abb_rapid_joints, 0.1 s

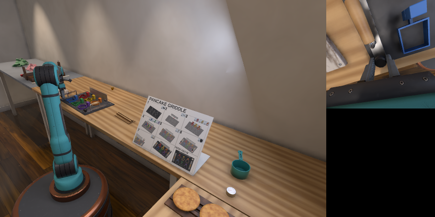R joints -59 4 101 0 74 -110, 392 541 38, 0 0 -100, -20 -98 0, 29. Base. Camera -375 -1085 695, 74 52 -43, 58 -81 3
MoveAbsJ [-58.5,4.5,101.3,-0.1,74.1,-109.8], vmax, fine, tool0;
g_MoveTo 28.7;
Set_base [0.0,0.0,0.0];

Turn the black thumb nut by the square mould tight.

MoveAbsJ [-58.5,4.4,101.3,0.0,73.9,-106.9], vmax, fine, tool0;
g_MoveTo 0.0;
Set_base [0.0,0.1,0.0];
